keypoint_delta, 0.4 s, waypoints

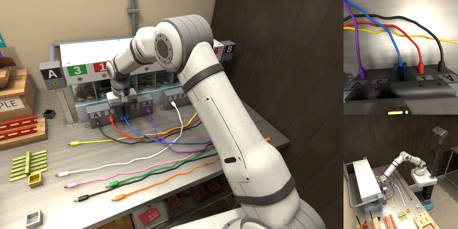R -164 565 622, 1 100 -2, -90 0 -43, 13. Base. Camera 615, 5 65 75, 100 -7 0

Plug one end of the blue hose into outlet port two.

R492500516487500496511500507
